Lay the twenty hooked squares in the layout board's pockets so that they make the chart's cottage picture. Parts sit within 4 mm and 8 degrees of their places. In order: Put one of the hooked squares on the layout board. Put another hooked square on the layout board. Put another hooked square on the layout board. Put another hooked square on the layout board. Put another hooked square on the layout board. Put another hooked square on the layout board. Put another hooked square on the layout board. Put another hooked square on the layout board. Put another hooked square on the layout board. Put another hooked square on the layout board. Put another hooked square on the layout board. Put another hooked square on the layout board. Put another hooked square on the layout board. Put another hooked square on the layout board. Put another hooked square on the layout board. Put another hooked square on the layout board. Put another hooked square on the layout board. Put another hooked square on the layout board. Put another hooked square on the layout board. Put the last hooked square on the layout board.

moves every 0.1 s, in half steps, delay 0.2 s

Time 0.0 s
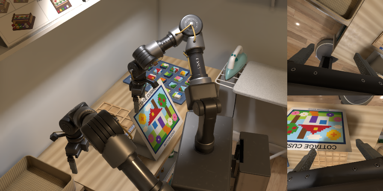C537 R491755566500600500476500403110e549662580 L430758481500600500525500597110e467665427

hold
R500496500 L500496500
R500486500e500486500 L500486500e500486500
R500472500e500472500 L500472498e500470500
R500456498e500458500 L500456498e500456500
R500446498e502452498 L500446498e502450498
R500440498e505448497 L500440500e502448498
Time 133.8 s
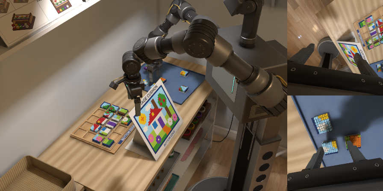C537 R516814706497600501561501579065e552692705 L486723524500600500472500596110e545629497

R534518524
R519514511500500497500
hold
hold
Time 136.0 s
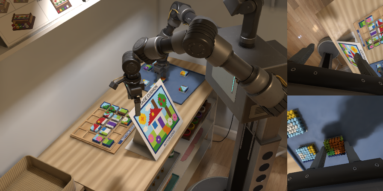C537 R525823712500600500563500578049e551697705 L486723524500600500472500596110e545629497

R482466463
R467476437500498500500
R456484420500496500500
R444488399500494500500
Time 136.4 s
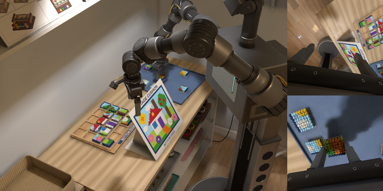C537 R522815707500600500563500578049e553691705 L486723524500600500472500596110e545629497

R436490387
R434490380498496499500
R434492377498494499500
R433494379500494500500e436556467
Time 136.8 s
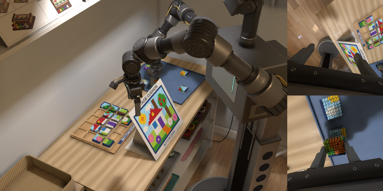C537 R511813688500600500560500580049e550695704 L486723524500600500472500596110e545629497

R433496379500494500500
R431496378
R434498377500494500500
R434500377
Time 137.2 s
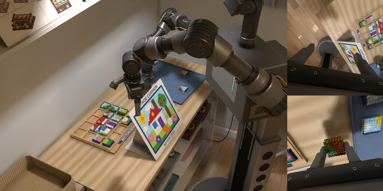C537 R498812664500600499557501582049e538706698 L486723524500600500472500596110e545629497

R431500378500494500500
R434502377
R434502377500494500500e415530403
R436504379e416514399
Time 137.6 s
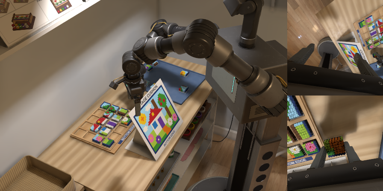C537 R485812641500600499554501584049e523716685 L486723524500600500472500596110e545629497

R433504379502494501500e414498389
R436506384502494501500e426502389
R439506393
R450508407500496500500
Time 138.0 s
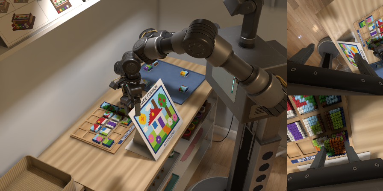C537 R471813614500600500551500586049e503720660 L486723524500600500472500596110e545629497

R459510425
R470512446
R480512462499498502500
R490508481
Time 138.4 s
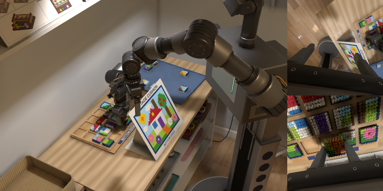C537 R463814600500600500549500587049e497722646 L486723524500600500472500596110e545629497

R497504492
hold
hold
hold
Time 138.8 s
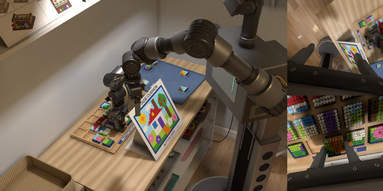C537 R461816596500600499549501587049e495723640 L486723524500600500472500596110e545629497

R502514501
R502528501503500500500
R503534500
R500526500
R502518501
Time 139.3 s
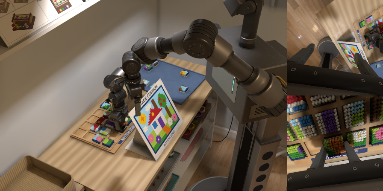C537 R461820596500600500549500587049e495725639 L486723524500600500472500596110e545629497

R500512500499500502510
R501506498499500502504
hold
R500498500
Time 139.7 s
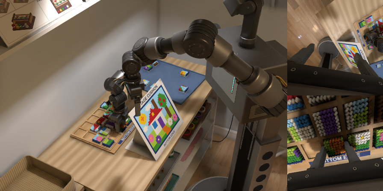C537 R461823596500600500549500587059e496727638 L486723524500600500472500596110e545629497

hold
R500492500
R500484500
R500466500
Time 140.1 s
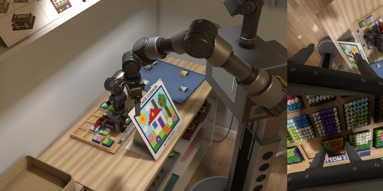C537 R461823596500600500549500587053e496727638 L486723524500600500472500596110e545629497

R500456503500502500500
R499460520500514497500
R499470544498528496512
R509480566498544493500e511474554
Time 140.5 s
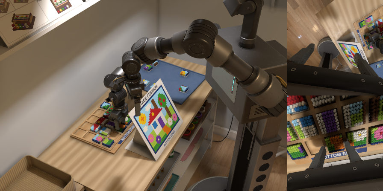C537 R461816597499600500550500587053e496724640 L486723524500600500472500596110e545629497

R525486582497558492500e521476574
R541488593496572489500e535484588
R556490604498584487500e550494601
R566492604499588486500
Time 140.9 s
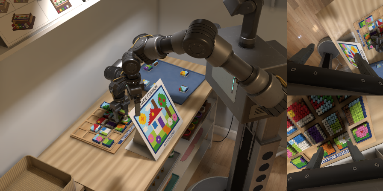C537 R464812610503600498574499567065e497720650 L486723524500600500472500596110e545629497

R571494601500588484500
R577494598502588483500
R579496595503588481500
R586498593506588481500
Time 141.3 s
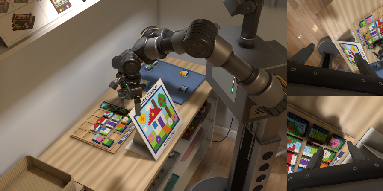C537 R476811630510599493598491515065e508719669 L486723524500600500472500596110e545629497

R591498591507588480500
R594498586508588478500
R599500585510588477500
R603500583512586476500
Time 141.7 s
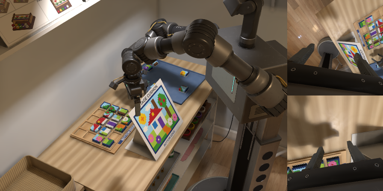C537 R493811648517598489588479457065e522716685 L486723524500600500472500596110e545629497

R606502583512586476500
R609502578515586476500
R614502577517586475500
R619504573518584473500
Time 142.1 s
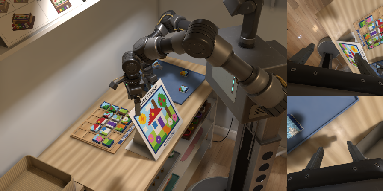C537 R513811664524596484545474415065e537708697 L486723524500600500472500596110e545629497

R623506572518582473500
R621508565518578473500
R615508557518572476500
R601510545517560477500
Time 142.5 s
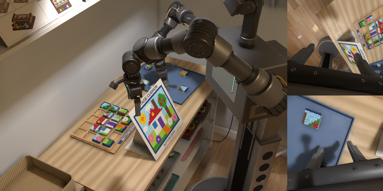C537 R536812678531593480488482402065e548698703 L486723524500600500472500596110e545629497

R585512533513546482500
R565514522509532487500
R545516512507520492500
R523510504504510495500
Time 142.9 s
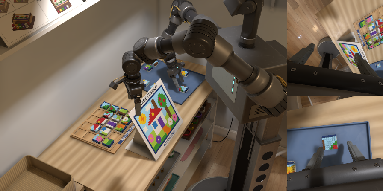C537 R555814686536590476450497413065e553693705 L486723524500600500472500596110e545629497

hold
hold
hold
R500514497
R500528497
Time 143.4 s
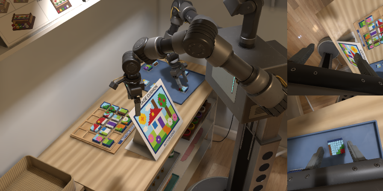C537 R559816687537590476445500417065e553693705 L486723524500600500472500596110e545629497

R501534498
R500530500
R500522500
R500514500502500501460
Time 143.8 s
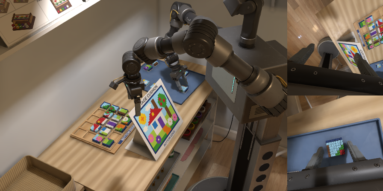C537 R559821687537590476445500417065e552697705 L486723524500600500472500596110e545629497

R500506500502500501460
R502502501500500500460
R501500498500500500490
R501500498500500500490
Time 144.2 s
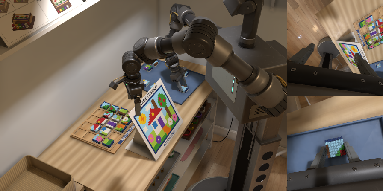C537 R559824687536590476445500417049e551700704 L486723524500600500472500596110e545629497

R501494498500500500490
R500484500
R500468500
R497456497499498502500
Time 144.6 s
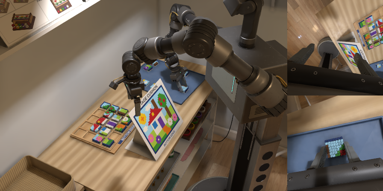C537 R559823687537590476445500417049e551700704 L486723524500600500472500596110e545629497

R481458492496488507500
R459466483494476513500
R434478472490460521500
R415484464491446526500
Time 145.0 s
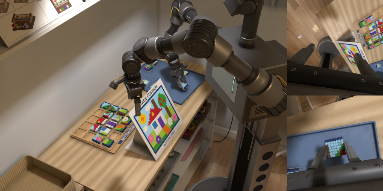C537 R557816686535591476449497414049e553693705 L486723524500600500472500596110e545629497

R395490457490432531500
R383492452491422535500
R376494448493416533500
R373494449495414533500
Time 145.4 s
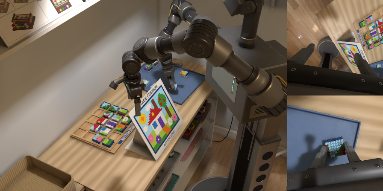C537 R540813679526595482486485402049e552692705 L486723524500600500472500596110e545629497

R373496449500414531500
R374496450501414530500e453546475
R374496450505414528500
R374496450508414528500
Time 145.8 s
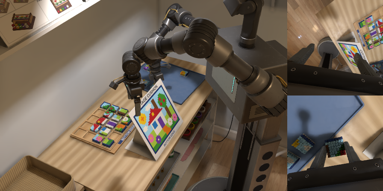C537 R515812670513599491545486412049e546701702 L486723524500600500472500596110e545629497

R377500450512414523500
R377500450515414523500
R374500447517412520500
R374500450521412518500
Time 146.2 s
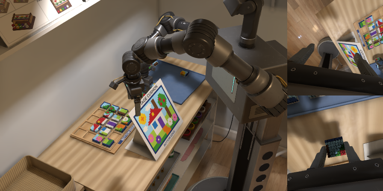C537 R491811660498600499587501452049e535710695 L486723524500600500472500596110e545629497

R373502449525414517500e425526430
R374502450527414515500
R373502449529414515500
R377504450532416512500
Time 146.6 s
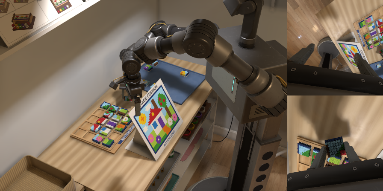C537 R466811650485598508598515509049e521718683 L486723524500600500472500596110e545629497

R381506451533420510500
R389508455535426509500
R404508462532436506500
R421510469527448505500
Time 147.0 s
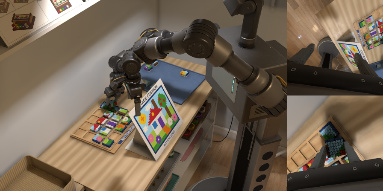C537 R443812641471595516577513562049e507720667 L486723524500600500472500596110e545629497

R441512476521462503500
R461514485516474503500
R481512492509486502500
R494506498
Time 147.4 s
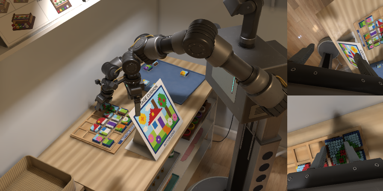C537 R428813634463591521552502585049e499722653 L486723524500600500472500596110e545629497

hold
R502500501
hold
hold
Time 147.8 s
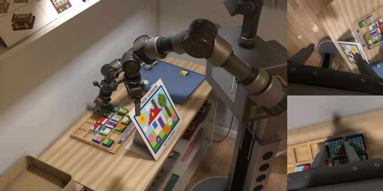C537 R426814634461590522549500587049e498722650 L486723524500600500472500596110e545629497

R503516500
R503530500
R504536498
R501526498
R502516501
